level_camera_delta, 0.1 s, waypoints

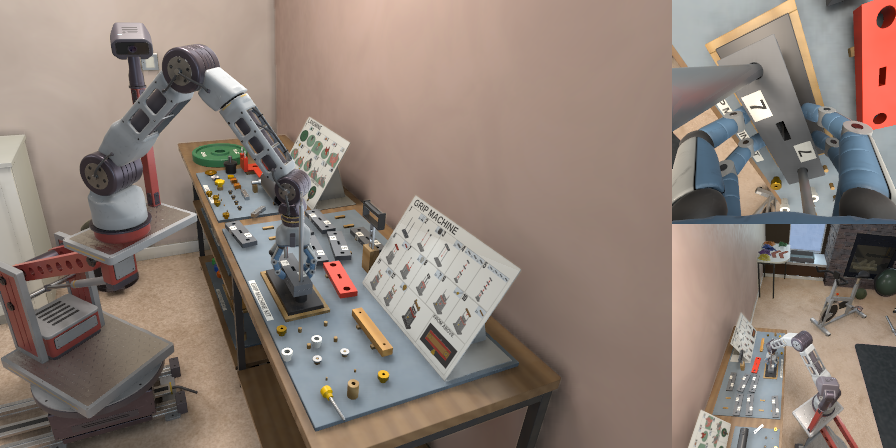R -92 714 1142, 0 100 0, 100 0 4, 50, tips 18 -40 146, 18 26 146, -18 40 146, -18 -26 146. Base. Camera 798, 2 44 90, 100 -4 0

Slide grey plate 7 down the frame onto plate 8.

R499501500500500500502t500498500i500501500m500501500r500499500 B500500500
